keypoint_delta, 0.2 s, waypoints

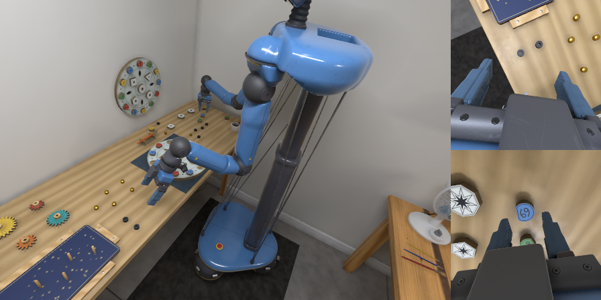R -40 820 1524, 0 100 0, 100 0 -8, 46. L -188 693 586, -47 85 -24, -45 0 89, 94. Base. Camera 880, 9 61 79, 99 -15 0

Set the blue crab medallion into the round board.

R500502500500500501500500499 L500500500 B500500500
